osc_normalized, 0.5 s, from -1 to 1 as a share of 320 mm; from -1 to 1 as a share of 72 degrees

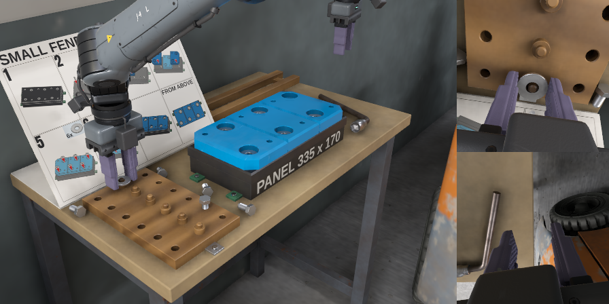R 289 -321 112, 0 0 -100, 17 -99 0, 40. L 330 385 20, 0 0 -100, 0 100 0, 33. Base. Camera -362 831 511, 60 -64 -48, -74 -68 -1

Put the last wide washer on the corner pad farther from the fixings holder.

[0.000, 0.000, 0.000, 0.000, 0.000, 0.000, 0.15, 0.001, -0.004, 0.105, 0.000, 0.000, 0.000, 0.35, 0.000, 0.000, 0.000]
